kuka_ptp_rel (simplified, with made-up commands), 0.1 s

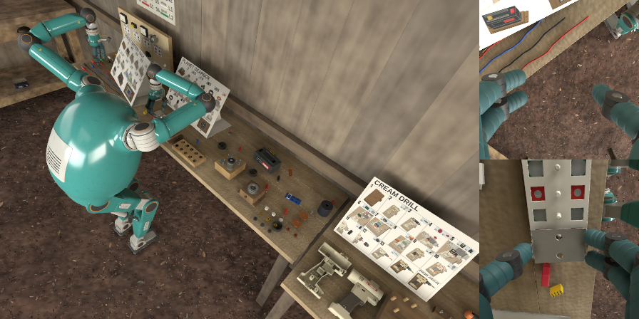R joints 122 36 -61 119 106 -99 -69, 323 26 108, -4 0 -100, -100 -2 4, 48, tips 0 -34 145, 12 31 147, -12 33 146. L joints 95 144 -48 117 -51 102 -120, 264 465 233, 0 -1 -100, -65 -76 1, 63, tips 0 41 146, 12 -39 147, -12 -39 147. Torso joints 356. Base. Camera -333 -1056 1075, 55 41 -73, 68 -72 11

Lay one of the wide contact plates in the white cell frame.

R: PTP_REL {A1 -0.08, A2 0.83, A3 0.36, A4 0.85, A5 0.21, A6 -0.19, A7 0.09}
R: GRIP(33.8)
L: GRIP(63.1)
